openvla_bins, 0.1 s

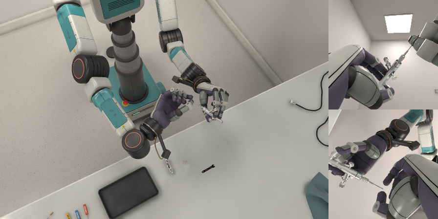R 88 -37 900, 80 -48 -35, 5 -54 84, 1, tips 17 34 104, 18 63 104, 7 36 87, -8 32 78, -18 32 70. L 154 20 943, 1 94 -35, -55 30 78, 21, tips 15 -29 122, 23 -65 122, 6 -66 123, -8 -29 64, -17 -31 56. Camera 1928, -1 -46 -89

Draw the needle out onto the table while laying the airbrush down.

130 128 129 128 127 128 2 128 128 128 128 128 128 128 128 128 128 128 128 128 128 128 128 127 128 128 128 128 16 128 128 128 128 128 128 128 128 128 128 128 128 128 128 128
